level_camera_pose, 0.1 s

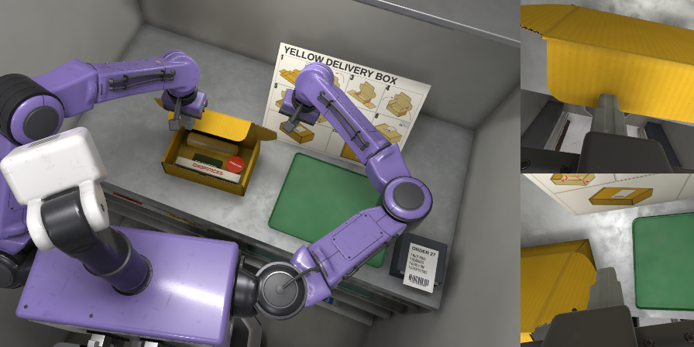R 111 992 608, -17 98 6, 94 18 -30, 0. L -153 948 585, 0 100 0, 95 0 -30, 0. Base. Camera 1186, 3 91 42, 100 -3 0
R528748402483598506594518470000 L462737396500600500595500470000 B500500500

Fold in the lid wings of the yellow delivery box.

L461745395500600500595500470000
